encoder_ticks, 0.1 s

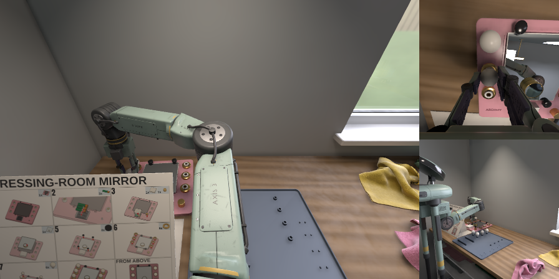R joints 8 104 -93 79 -76 90 66, 727 318 65, 0 0 -100, 10 -100 0, 34. Torso joints 600. Base. Camera 244 0 548, 83 0 -56, 0 -100 0
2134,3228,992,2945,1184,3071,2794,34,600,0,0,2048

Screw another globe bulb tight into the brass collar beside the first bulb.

2133,3246,971,2946,1205,3054,3113,29,600,0,0,2048
